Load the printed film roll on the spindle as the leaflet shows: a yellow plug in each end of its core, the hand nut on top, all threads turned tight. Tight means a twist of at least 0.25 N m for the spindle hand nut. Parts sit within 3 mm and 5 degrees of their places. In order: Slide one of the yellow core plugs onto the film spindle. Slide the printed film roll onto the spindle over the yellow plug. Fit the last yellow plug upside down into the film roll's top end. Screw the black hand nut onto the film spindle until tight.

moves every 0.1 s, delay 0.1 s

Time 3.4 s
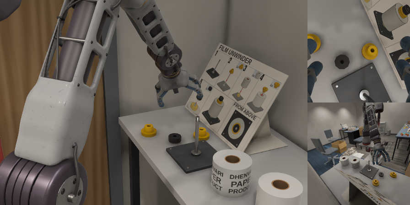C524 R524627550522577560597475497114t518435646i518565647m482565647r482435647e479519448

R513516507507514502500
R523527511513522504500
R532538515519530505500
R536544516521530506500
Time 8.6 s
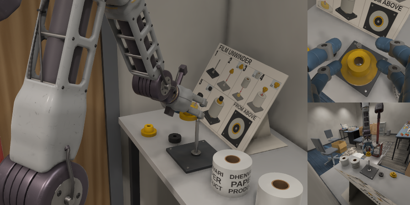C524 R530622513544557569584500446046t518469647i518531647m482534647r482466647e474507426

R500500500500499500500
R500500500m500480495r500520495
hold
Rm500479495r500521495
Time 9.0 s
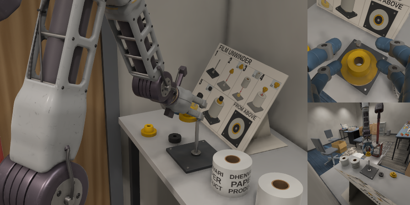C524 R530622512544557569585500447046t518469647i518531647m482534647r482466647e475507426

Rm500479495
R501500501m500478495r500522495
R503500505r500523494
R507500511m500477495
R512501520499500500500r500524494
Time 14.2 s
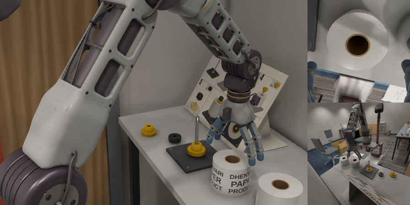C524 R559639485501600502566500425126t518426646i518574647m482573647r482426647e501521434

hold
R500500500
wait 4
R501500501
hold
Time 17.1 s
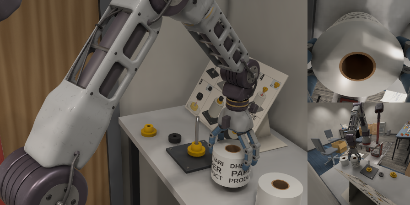C524 R559644487501600500567499426098t519441647i518555647m482555647r482442647e504524437

R489437523500492501500
R484440531500491500500
R480449539500491500500
R476457545500491500500
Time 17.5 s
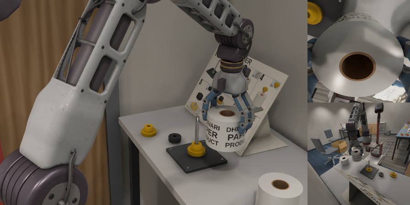C524 R553620497501600500575499434098t519441647i518555647m482555647r482442647e495518435

R474470549500491500500
R473484551500492500500
R475502546500493501500
R480519537500495501500
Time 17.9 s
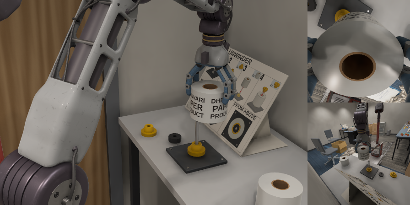C524 R544610513501600500582499442097t519441647i518555647m482555647r482442647e490519441

R486533524
R493543513501499500500
R497545504
R499542500
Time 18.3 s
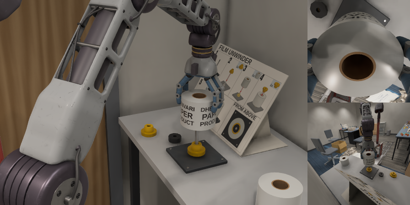C524 R538625525501600500584500446097t519441647i518555647m482555647r482442647e490526451

R499533499
R500522499
R500511499
R500503500
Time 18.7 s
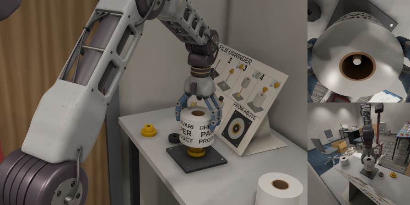C524 R538638525500600500584500446097t519441647i518555647m482555647r482442647e493530455

hold
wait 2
R500499500
R500502500
R500506501499500499500
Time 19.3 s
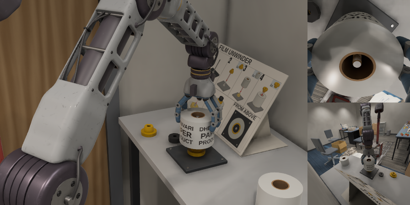C524 R538638525501600501584500446097t519441647i518555647m482555647r482442647e493531455

R500509501
R500511501
R500512499
R500509499
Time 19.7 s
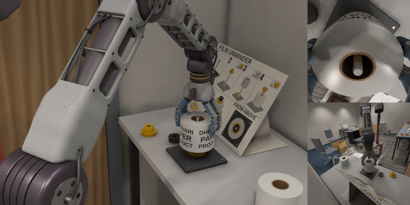C524 R538642525501600500584499446097t519441647i518555647m482555647r482442647e494532457

R500505500
R500501500
hold
hold
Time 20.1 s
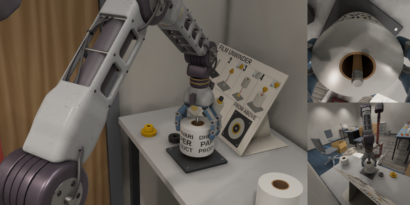C524 R538646525501600500584499446097t519441647i518555647m482555647r482442647e494534458

hold
R500500500t500506501i500489501m500488501r500513501
R500500500500499500500t500501500i500500501m500500501r500500501
R500499500500498500500t500499500i500501500m500501500r500499500
R500498499500498500500t500499500r500499500
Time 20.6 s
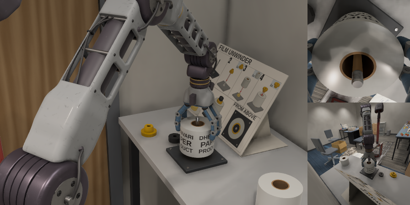C524 R538646525501600500585499447100t519441647i518556647m482557647r482441647e494534458

R500493500501498499500t500499500i500500499m500500499r500499500
R499485500502499499500t500499500r500499500
R498472501506500497500t500495500i500505500m500505500r500495500
R498462502510500494500t500492499i500511500m500511500r500492500
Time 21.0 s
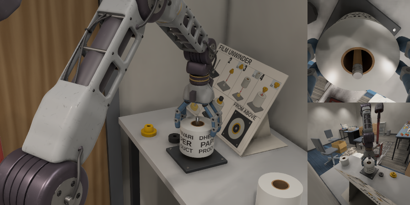C524 R538642525503600502586499449103t519439647i518557647m482558646r482439647e493532456

R494454505516499490500i500512500m500512500
R489455509522497487500i500507500m500506500r500497500
R480461515527496485500t500499500i500501500m500501500
R473472522529494484500
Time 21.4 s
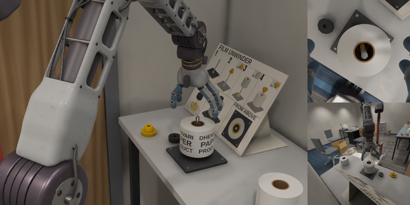C524 R535624529516595527587499451122t519432646i518569647m482570646r482431647e485519445

R464486531530492484500m500499500
R459498536531491485500
R455510539530490487500
R455518539530490488500
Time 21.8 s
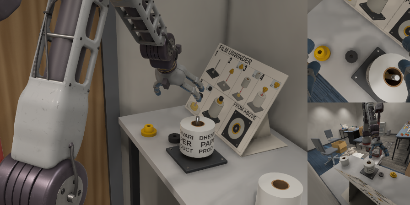C524 R521619542529571564592499460120t519431647i518568647m482568646r482432647e474512437

R455527540529491490500
R460535536529492491500
R466544530527493492500
R473552522524494493500
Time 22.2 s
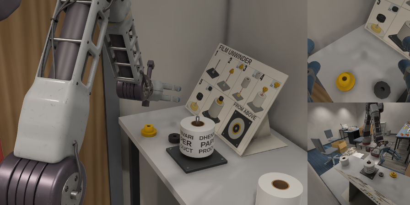C524 R506626556528541587595499469120t519431647i518568647m482568646r482432647e473522453

R482554513519496495500
R489551505514498497500
R495539501508499498500
R498526501
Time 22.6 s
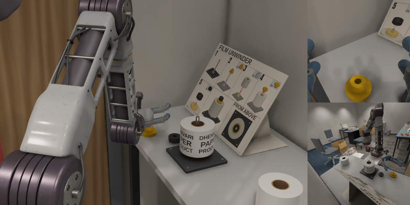C524 R497647562525513596597500475120t519431647i518568647m482568646r482432647e475546476

R500512500
hold
hold
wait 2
R500504502t500502500i500499500m500498500r500501500
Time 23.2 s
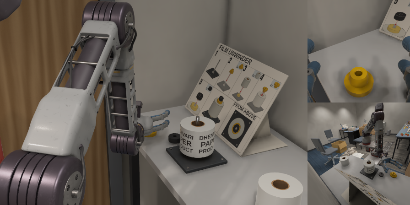C524 R497652562525512596597500475120t519431647i518568647m482568646r482432647e476553481

R501509504t500505500i500496500m500494500r500505500
R501517506t500508500i500492500m500491500r500508500
R502522506t500510500i500490500m500490500r500510500
R501524505t500509500i500490500m500495500r500510500
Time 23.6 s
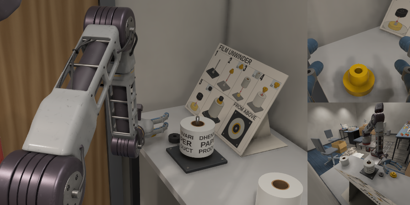C524 R498656564525512596597500475108t519438647i518562647m482561647r482438647e476556483

R501521502t500506500i500496500m500495500r500504500
R500514501t500502500i500501500m500499500r500499500
R500509500t500502501i500488501m500485501r500512501
Rt500496500i500499500m500498500r500501500
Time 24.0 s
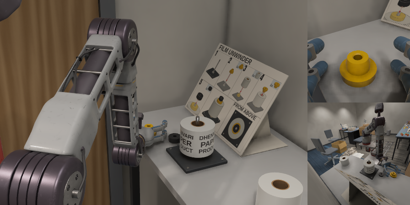C524 R498663565525512596597500475095t519445647i518556647m482556646r482444647e477564486

Rt500499500i500499500r500502500
Rt500501499i500504499r500497499
hold
hold
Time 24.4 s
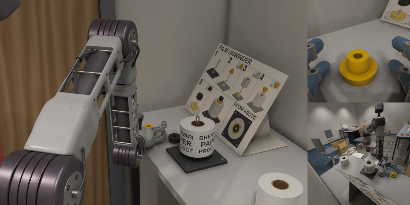C524 R498664565525512596597500475093t519445647i518554647m482553647r482447647e477565487

Rt500499502i500504501m500482500r500518500
Rt500493501i500510499m500484501r500516501
Rt500492500i500510499m500488502r500512502
Rt500490499i500510498m500491502r500510502
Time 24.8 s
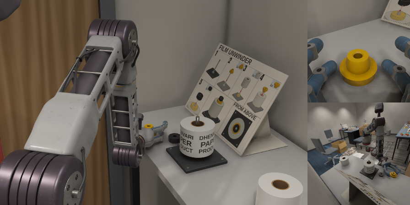C524 R498664565525512596597500475102t519442648i518560647m482540647r482460647e477565487

Rt500491499i500508499m500490502r500510502
Rt500492500i500507500m500489501r500512501
Rt500493499i500506500m500488500r500513500
Rt500492498i500506499m500486499r500515498
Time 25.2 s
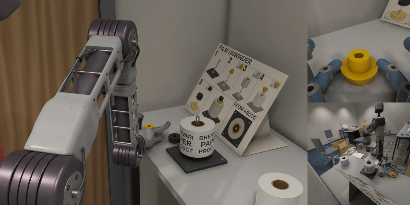C524 R498664565525512596597500475124t519431647i518570646m482535650r482466650e477565487

Rt500491497i500507498r500514498
Rt500492498i500507498
Rt500493498i500506498
Rt500494498i500506498
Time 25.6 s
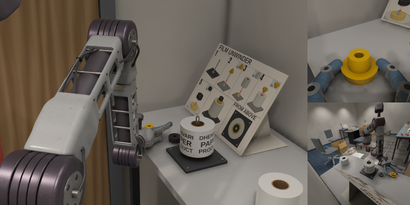C524 R498664565525512596597500475126t519420644i518578644m482534650r482467650e477565487

Rt500493496i500506498
R500497500
R501490500500500499500
R501480499500500494500
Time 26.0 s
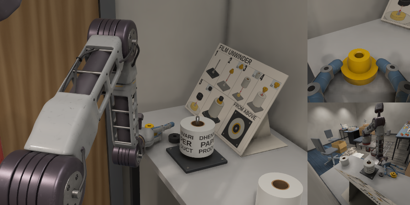C524 R498663565525512596597500475126t519413640i518585642m482534650r482467650e477564486

R502469498500500485500
R503461496499501474500
R505457495497501462500
R506457492493503453500
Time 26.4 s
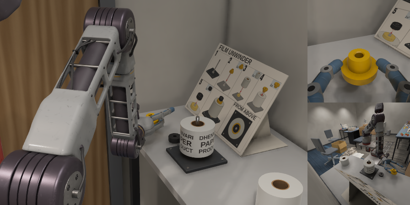C524 R499650564528506596593475474126t519413640i518585642m482534650r482467650e476557483

R508459490491505448500
R509460487489507447500
R512463485488509447500
R513464482486510447500
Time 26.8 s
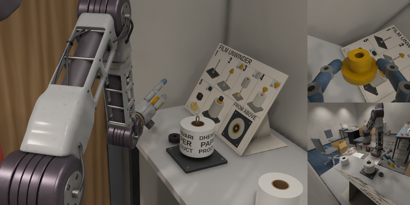C524 R502636560535497594559423476126t519413640i518585642m482534650r482467650e474547478

R515468480484512447500
R517470477482514448500
R518474475481515450500
R520478473479517452500
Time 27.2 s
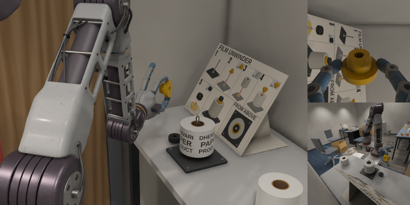C524 R509621551545487588481402495126t519413640i518585642m482534650r482467650e474540472

R521483472477518453500
R522488470475519454500
R523494469472519455500
R523501469471519459500
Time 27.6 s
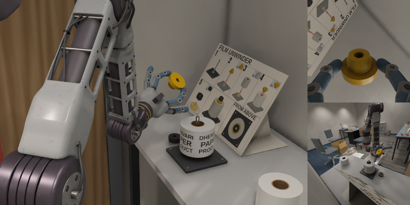C524 R518614539556481581430438534126t519413640i518585642m482534650r482467650e476535468

R524509468472518465500
R523517468475515474500
R522522470480512484500
R517522476486508492500
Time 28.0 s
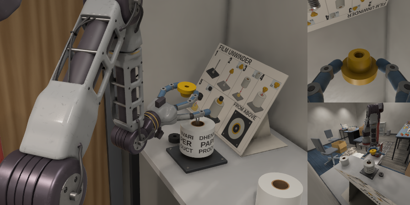C524 R528619526565483574424490565126t519413640i518585642m482534650r482467650e481536467

R512518483492505497500
R507511490497503500500
hold
hold
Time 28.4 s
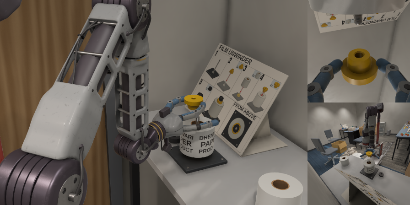C524 R532625519570487571429500570126t519413640i518585642m482534650r482467650e485539468

hold
R502501503
R506504507
R509510510
R510514511499500500500
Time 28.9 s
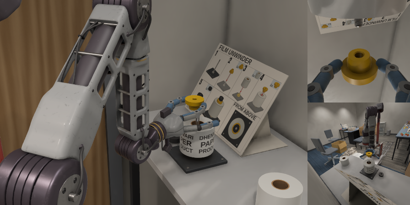C524 R533626521570487571429500570126t519413640i518585642m482534650r482467650e486540469

R507517508
R504516504
R501515501500500501500
R500512501
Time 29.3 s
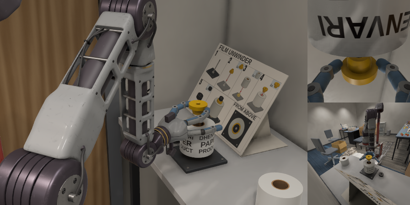C524 R536632524570488571429501570126t519413640i518585642m482534650r482467650e489546472

R500512500
R500513500
R500513499498500502500
R499512499496500504500
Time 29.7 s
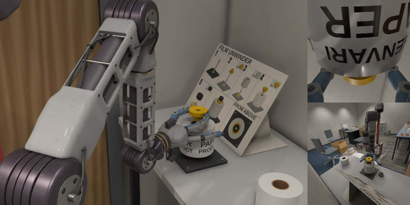C524 R536636524570488571429500570126t519413640i518585642m482534650r482467650e490551475

R499510499495500505500
R499510499495500505500
R499508499496500504500
R500505500497500503500
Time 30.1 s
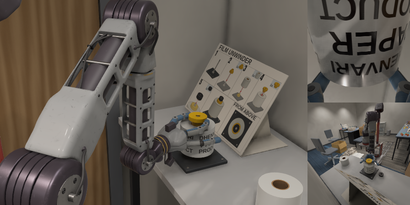C524 R536642524570497571429500570126t519413640i518585642m482534650r482467650e490550475

R500503500
R500501500499500501500
hold
hold
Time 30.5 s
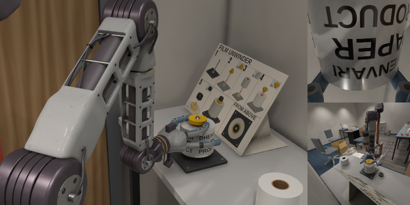C524 R536643524570500571429500570126t519413640i518585642m482534650r482467650e489549474

R500500500500499500500t500501501m500490499r500510499
R500500500500498500500m500497500r500504500
R501500500500498500500t500499500m500501500r500499500
R501499500500498500500
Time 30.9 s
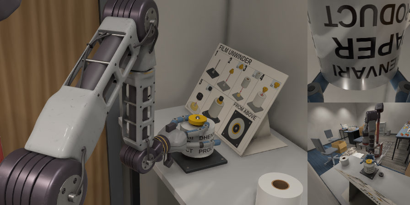C524 R536643524570501572428500570126t519413640i518585642m482534650r482467650e490549474

R500492500501499499500m500501500
R500482501503499500500m500501500r500499500
R500465503506499506500m500503499r500497499
R501452505509498514500t500504502i500497502m500505498r500495498
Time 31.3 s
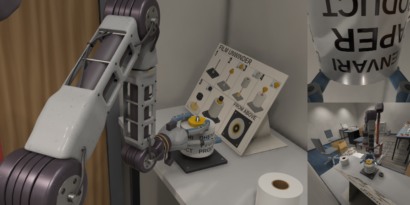C524 R536640524568499573427499568126t519412640i518585642m482536651r482465650e490547472

R499443508512498526500t500509504i500493503m500508497r500493497
R497444511513497537500t500511505i500492504m500511497r500489497
R493448515513498546500t500509504i500493503m500514498r500486498
R490455520511499552500t500506503i500495502m500514499r500486499
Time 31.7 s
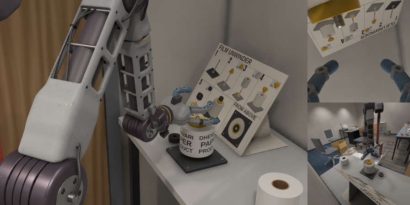C524 R536623526566507575429472565126t519417643i518581644m482541648r482460648e482525454

R486470527506502553500m500513499r500487499
R484486531499505553500m500512500r500488500
R484506531493508548500t500501500m500511499r500488499
R488518524489511541500m500511500r500489500
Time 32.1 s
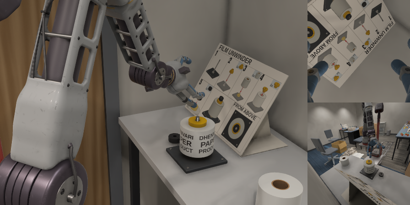C524 R530608537547543577474423559126t519425646i518575646m482559647r482442647e473510434

R489527521487511534500m500511500r500489500
R491524515487510526500m500508500r500491500
R494521511488510520500
R496519508489510516500
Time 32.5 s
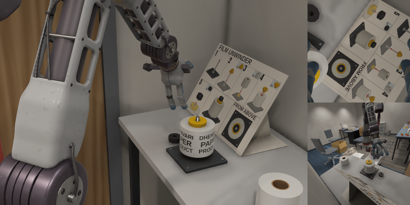C524 R525617545529573562520432570126t519426646i518575646m482573647r482428647e475513439

R496520508489511517500
R496527509485515520500
R496535511479520523500
R497542511476523521500
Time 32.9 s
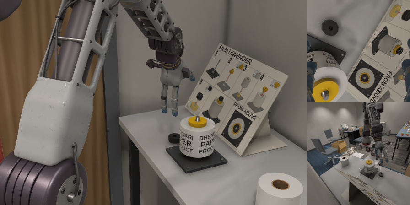C524 R523624547520586548542449575126t519426646i518575646m482574647r482426647e479520448

R498542508475523517500
R498540504479519511500
R498535502483514507500
R499526500489508503500
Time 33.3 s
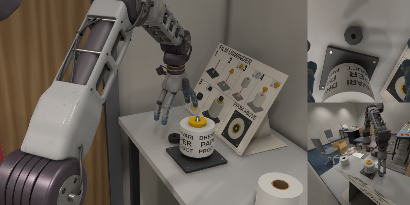C524 R522643550503599510575491565126t519426646i518575646m482574647r482426647e486538467

R500519501494503502500
R499509500
hold
R500500500
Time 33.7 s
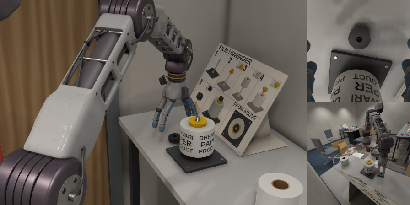C524 R521651550500600500580500560126t519426646i518575646m482574647r482426647e488547473

hold
hold
R500502500500501500500t500504500i500496500m500497500r500503500
R500505501500502500500t500508500i500493500m500493500r500507500
R500510501500503500500t500511500i500490500m500490500r500510500
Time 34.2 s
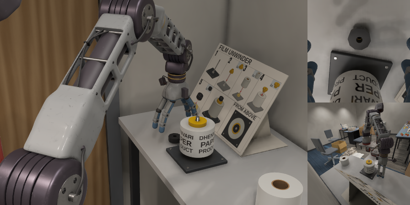C524 R521651550500600500580500559126t519428646i518572647m482572647r482428647e488547473

R499514502500504500500t500511500i500490500m500490500r500510500
R499516502500505500500t500508500i500489500m500490500r500510500
R500516502500505499500t500506500i500489500m500490500r500510500
R500516501500504499500t500505500i500489500m500489500r500511500
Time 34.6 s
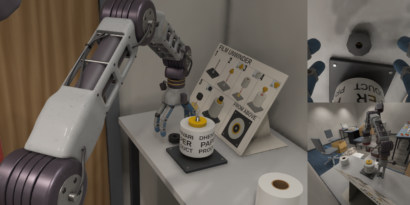C524 R521656551500600500583500555105t519440646i518561647m482561647r482439647e488550475

R500517501500504500500t500505500i500489500m500489500r500511500
R500516501t500506500i500489500m500489500r500511500
R500514501501502500500t500507500i500488500m500489500r500511500
R499511500t500508500i500488500m500489500r500511500
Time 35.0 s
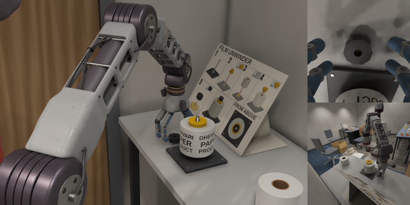C524 R521663551500600500586500551086t519447647i518548647m482548647r482452647e489553477

R500509500t500508500i500488500m500488500r500512500
R500506500t500509500i500488500m500488500r500512500
R500504500t500509500i500488500m500488500r500512500
Rt500509500i500488500m500488500r500512500
